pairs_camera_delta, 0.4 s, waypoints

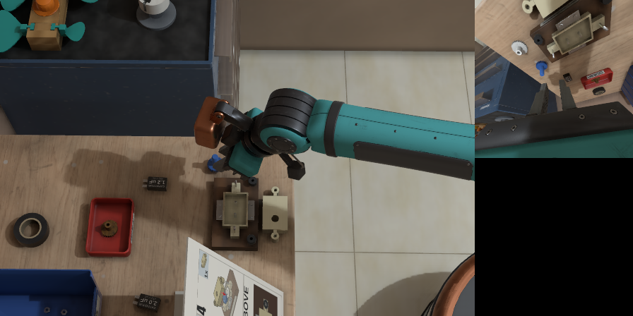R -25 1 1414, -47 26 84, -31 84 -44, 22. Camera 1363, -2 -46 -89

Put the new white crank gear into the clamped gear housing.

position x=+69 y=-11 z=+65 rotation rx=+0.0 ry=+2.7 rz=+4.0
